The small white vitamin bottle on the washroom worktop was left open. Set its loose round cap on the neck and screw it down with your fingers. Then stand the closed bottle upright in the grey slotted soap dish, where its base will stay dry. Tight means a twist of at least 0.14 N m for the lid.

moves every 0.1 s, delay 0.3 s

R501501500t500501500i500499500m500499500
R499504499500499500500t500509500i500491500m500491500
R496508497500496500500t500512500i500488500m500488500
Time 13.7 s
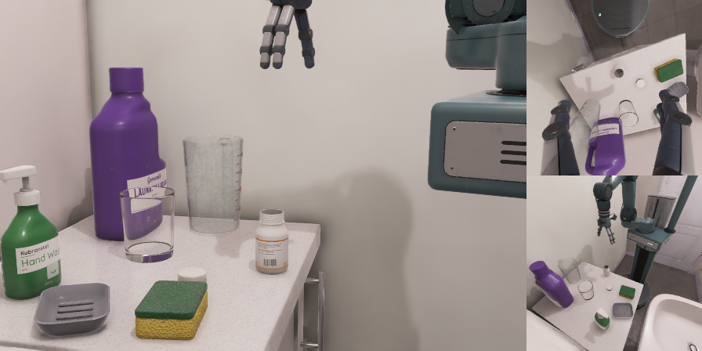C511 R511497467500600500452500412106t500437622i510562623m490562623e561422446

R491517495500491500500t500511500i500489500m500489500
R485527493500486500500t500508499i500490499m500490499
R479535490500482500500t500507499i500490499m500490499
R475541489500479501500t500506500i500489500m500489500
R473544488500477501500t500506500i500495500m500495500
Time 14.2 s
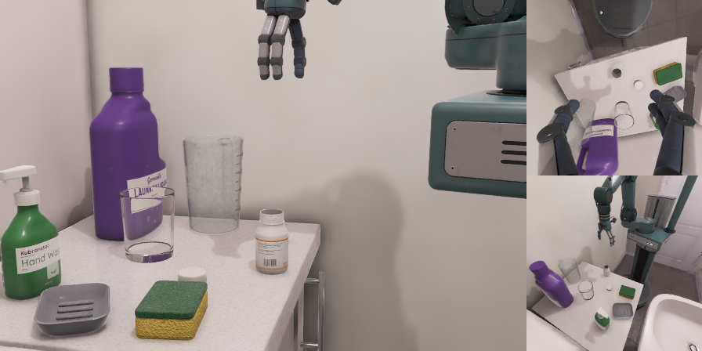C511 R508502466500600500460500408087t500449623i510550624m490550624e558423447

R473544488500476501500t500507500i500495500m500495500
R473544488501476501500t500504500i500499500m500499500
R474545488501477501500t500506501i500491500m500491500
R474545488500477501500t500501500i500498500m500498500
R475545489500476501500t500502500
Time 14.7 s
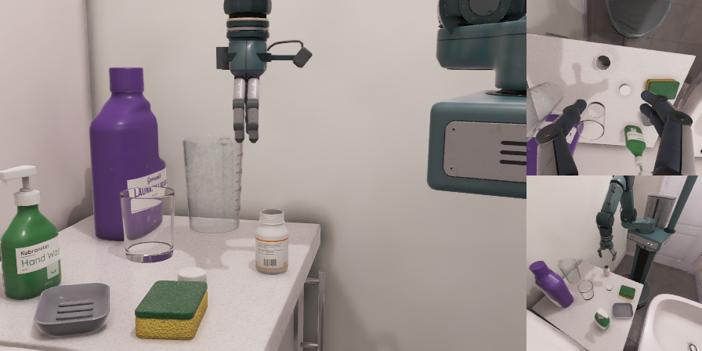C511 R494524460501600500499500400066t500458622i510539623m490539623e539430449

R476546490500476501500t500510499i500493500m500493500
R477546491500477500500t500521497i500485498m500485498
R482543492500479500500t500499500i500502500m500502500
R488536494500483501500t500493500
R494526497500488501500
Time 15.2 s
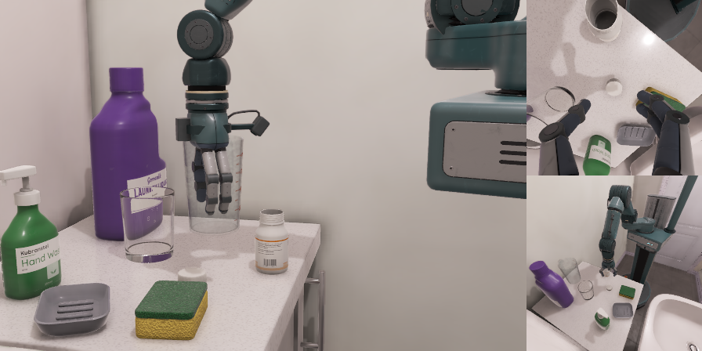C511 R480548454500600500542500409053t500465622i510533623m490533623e518445448

R498517499500492501500
R500509500
R501504500
hold
hold
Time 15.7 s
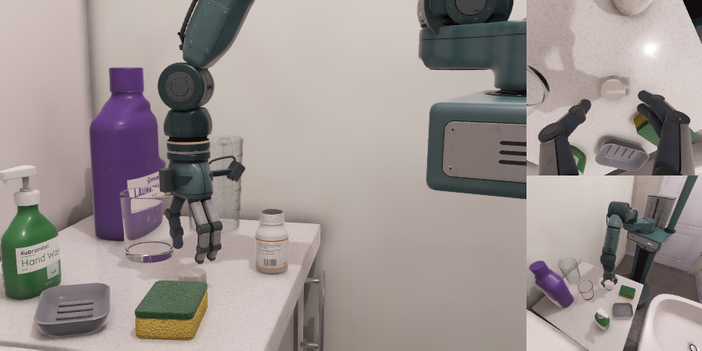C511 R475563452500600500563500422059t500463622i510536623m490536623e508459447

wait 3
R502501500
hold
hold
R502501500t500501500i500499500m500499500
R502505500501499501500t500505500i500495500m500495500
R501510501502499502500
R500517501t500505500i500495500m500495500
R500520501t500505500i500495500m500495500
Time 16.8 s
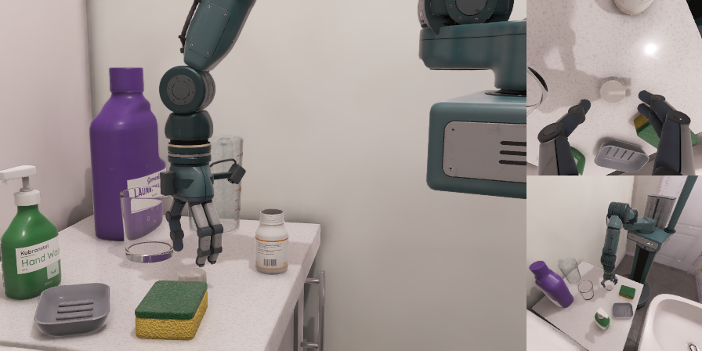C511 R475563452500600500563500422059t500463622i510537623m490537623e508460447

R501517501t500505500i500495500m500495500
R500511501t500505500i500495500m500495500
Rt500505500i500495500m500495500
R501502500t500505500i500495500m500495500
Rt500505500i500495500m500495500
